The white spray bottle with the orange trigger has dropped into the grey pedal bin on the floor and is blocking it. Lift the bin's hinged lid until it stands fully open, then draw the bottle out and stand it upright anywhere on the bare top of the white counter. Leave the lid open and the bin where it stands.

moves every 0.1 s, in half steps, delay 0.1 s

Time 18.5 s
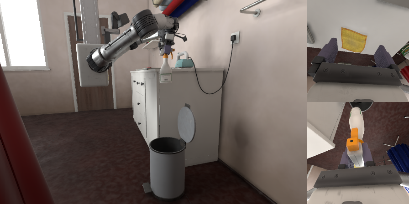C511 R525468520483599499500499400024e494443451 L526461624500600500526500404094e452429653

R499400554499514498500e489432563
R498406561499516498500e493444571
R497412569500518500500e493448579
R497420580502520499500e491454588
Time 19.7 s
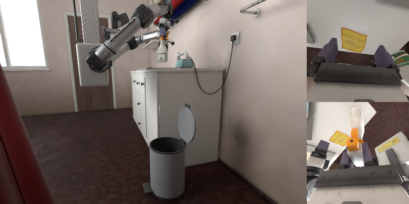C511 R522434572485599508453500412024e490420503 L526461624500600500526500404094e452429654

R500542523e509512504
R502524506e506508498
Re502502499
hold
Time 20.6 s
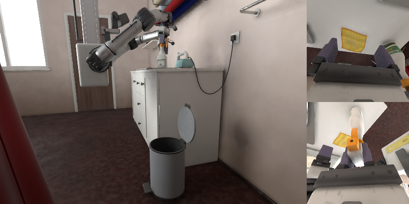C511 R522444578486599509448500414024e492422506 L526461623500600500526500403094e452429653

R500510500
R500508500
R502508499
R502512499
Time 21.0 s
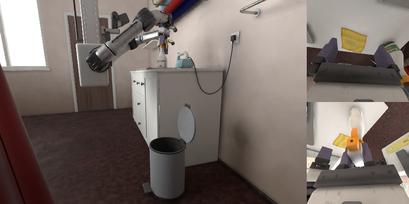C511 R522446578486599509448500414024e493423505 L527461624500600500526500403094e452429653

R500496500
hold
hold
hold
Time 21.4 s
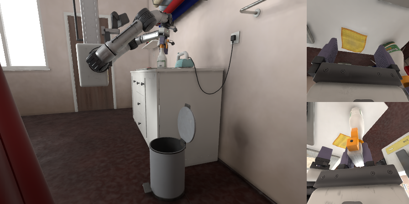C511 R522446578486599509448500414024e493423505 L526461624500600500526500404094e452429654

hold
hold
R500500500500500500528
hold
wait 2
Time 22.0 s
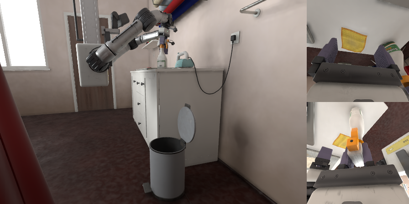C511 R522446578486599509448500414024e493423505 L526461624500600500526500403094e452429653

hold
hold
hold
hold
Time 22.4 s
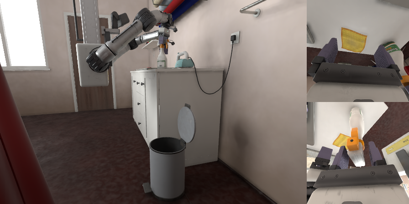C511 R522446578486599509448500414052e493423505 L526461624500600500526500403094e452429653

R500492500
R500474500
R500450500
R500428500
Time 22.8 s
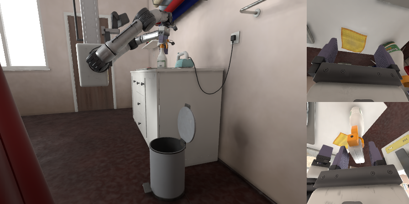C511 R522442578486599509448500414052e492423506 L526461624500600500526500404094e452429653

R487424489
R457442466e474466468
R432466444e478462421
R421482435e479470404
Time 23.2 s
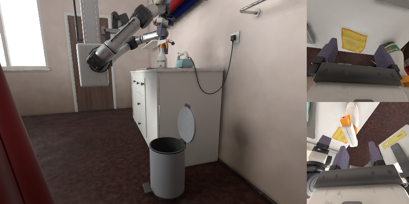C511 R516428574486599509448500414052e488418507 L527461624500600500526500404094e452429654

R429490439e483480411
R446496455e486488435
R465498472
R484500488
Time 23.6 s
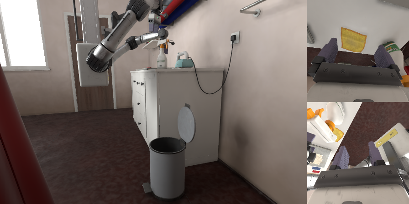C511 R503427563486599509448500414052e484413489 L527461623500600500526500403094e452429653

hold
hold
hold
hold
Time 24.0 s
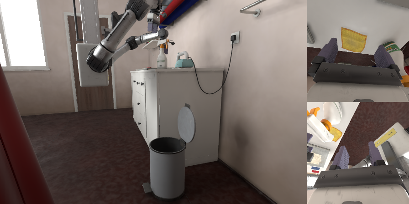C511 R502426562486599509448500414052e483413487 L527461624500600500526500404094e452429653

hold
hold
hold
hold
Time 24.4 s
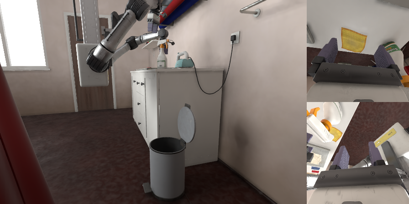C511 R502426562486599509448500414052e483413487 L527461624500600500526500403094e452429653

hold
hold
hold
hold
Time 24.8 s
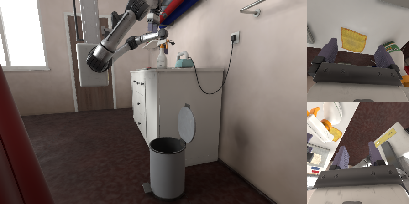C511 R502426562486599509448500414052e483413487 L527461624500600500526500403094e452429653

done
